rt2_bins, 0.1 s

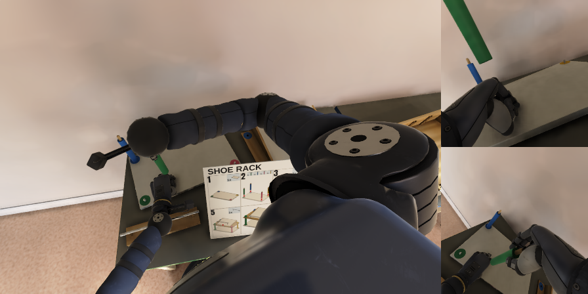R 460 -87 288, 3 -2 -100, 99 -16 3, 16, tips 16 30 124, 21 61 125, 4 61 125, -13 56 122, -27 57 110. L 480 -110 29, 37 -45 -82, -85 20 -49, 0, tips 21 -44 80, 17 -50 125, 6 -43 74, -10 -40 66, -22 -38 60. Base. Head -40 56. Camera 103 -45 766, 42 -36 -83, -64 -77 0

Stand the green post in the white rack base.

0 131 146 126 127 128 133 253 128 128 128 128 128 128 128 128 128 128 128 128 128 128 128 128 128 128 128 128 128 255 128 128 128 128 128 128 128 128 128 128 128 128 128 128 128 128 128 128 128 128
